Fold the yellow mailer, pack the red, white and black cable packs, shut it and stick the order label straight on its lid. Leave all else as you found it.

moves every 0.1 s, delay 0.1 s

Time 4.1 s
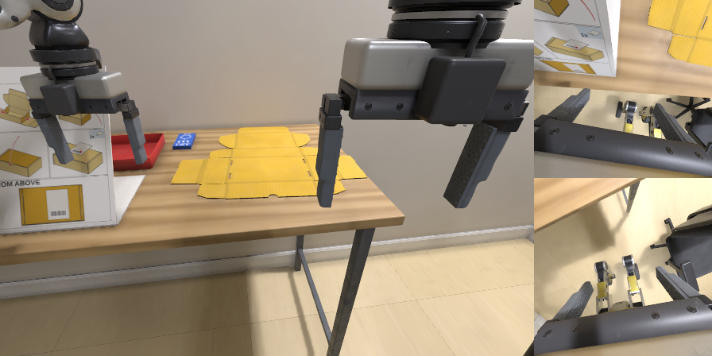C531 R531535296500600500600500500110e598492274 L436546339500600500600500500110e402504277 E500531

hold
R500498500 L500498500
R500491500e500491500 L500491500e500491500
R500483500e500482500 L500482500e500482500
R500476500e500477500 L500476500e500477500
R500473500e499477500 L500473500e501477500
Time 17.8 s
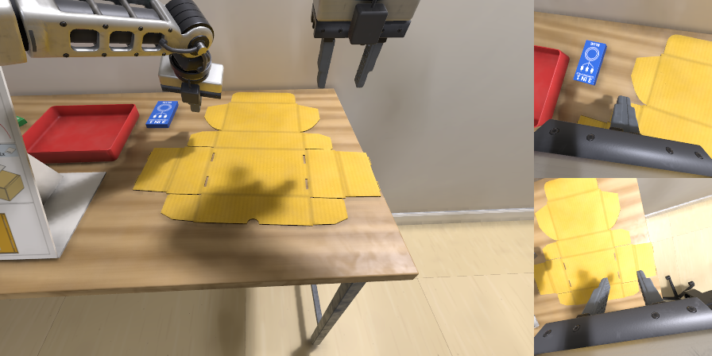C547 R531549346500598522600499501035e591496292 L461579377479588543598520508000e428514298 E498547

R503539544509502500485 L500510505
R503541541509502500500 L500511505
R503542539510501500483 L500511505
R502542536510501501500 L500511504
R501544533509501501500 L500511504
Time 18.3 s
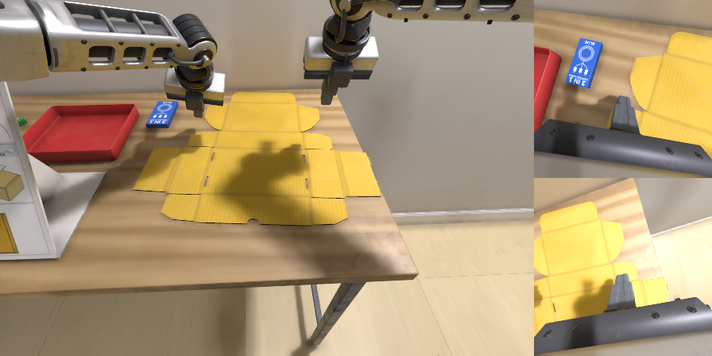C547 R532570368501593537600499498000e586508300 L461585380479588543598520508000e431518300 E498547

R501548528506501500500e486525511 L500511504
R501550523e485526509 L500513503
R500539513e489520506 L500514502
R500525504 L501515500
R500512500 L501511500
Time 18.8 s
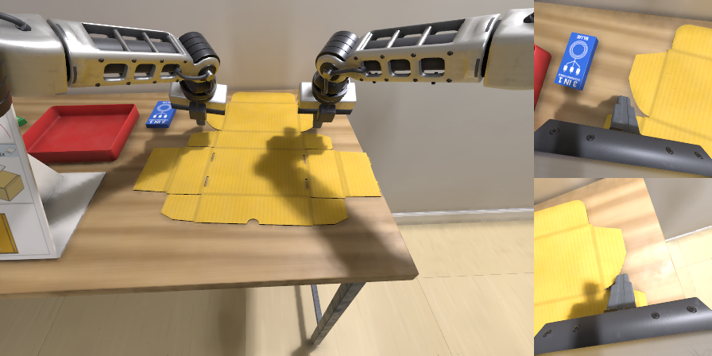C547 R533593379502590543600500497000e579521305 L461592381479588543598520508000e433522301 E498547

R499506500 L500506500
hold
hold
hold
R499501495 L499501495
R500500489 L500500489
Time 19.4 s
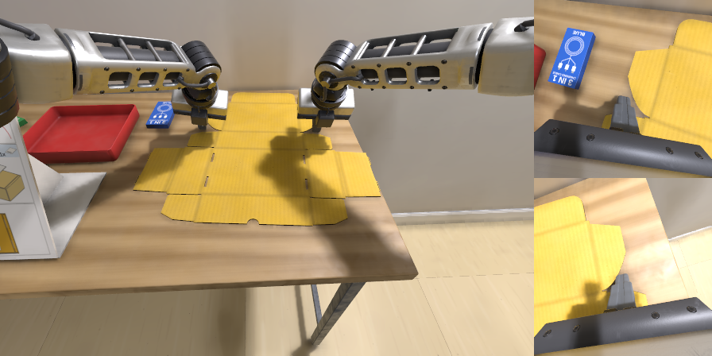C547 R533595379502590544600500497000e578523305 L461594381479587544598520508000e433524301 E498547

R502500484500499500500 L502500482
R505500481 L505500477499499500500
R509500475500498500500 L508500470499498500500
R512500469500497500500 L511500462500497500500
R513500465500497500500 L512500457500497500500
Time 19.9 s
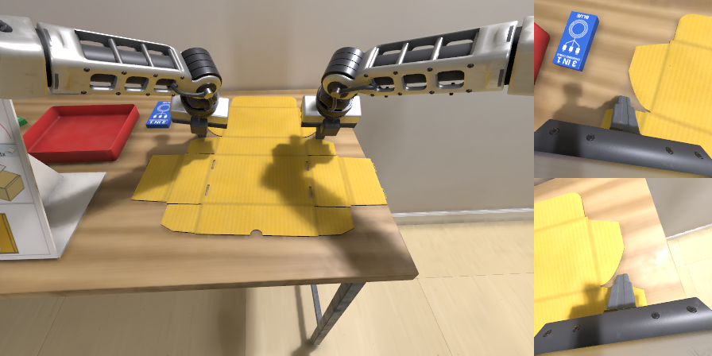C547 R534594370501590544600500499000e586520302 L463594371478588543598520509000e428520299 E498547

R512501463499497500500 L513500455500497500500
R512501464499497500500 L512501456499496500500
R512500466500497500500 L512501458499497500500
R510500471500497500500 L510500465499497500500e503492499
R507500479 L508500474
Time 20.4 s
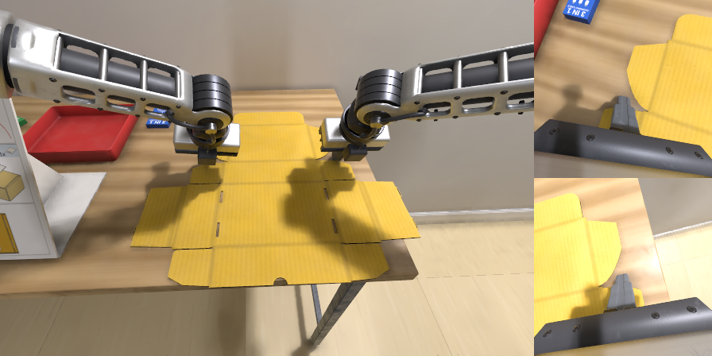C547 R541594352498590544600500505000e600517294 L470594348476587542597520515000e424514297 E498547

R504497491499499500500 L505496489
R499492503498500500520 L502491502499500499530
R486484510494500499500 L499485514496503492500
R473480511488500499530 L498481521491506484540
R465487511485500499500 L500485526489506482533
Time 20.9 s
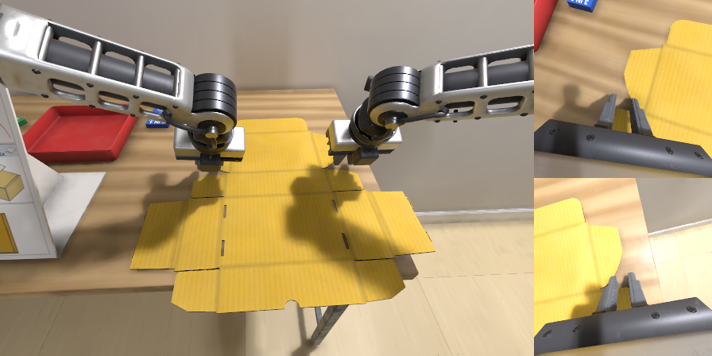C547 R541591348497591541600500506020e601515293 L472590344479590539598516514030e422511296 E498547

R464498512484500499515e455500524 L507494527488505485540
R464511513484500499500 L518504527486503490537
R465517513485500500500 L525509526485502495500
R478520507491500500500 L519512515490501498500
R493518503 L508510505
